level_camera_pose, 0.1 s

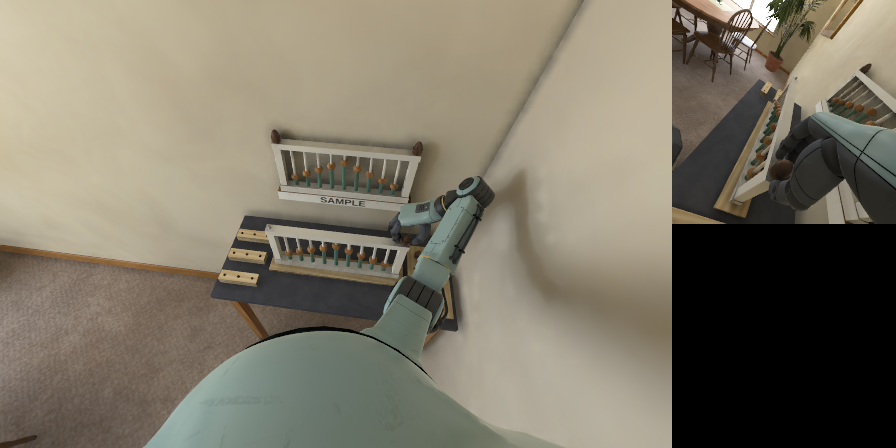R 229 742 507, 0 100 0, -95 0 30, 33, tips 20 30 148, 31 82 150, 8 82 150, -14 48 79. Base. Head -9 53. Camera 1803, 0 79 61, 100 0 0
R557685377500600500405500530033t500500500i500500500m500500500r500500500 B500500500 E500500

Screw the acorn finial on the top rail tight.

R557685377500600500405500531030t500502500i500497500m500497500
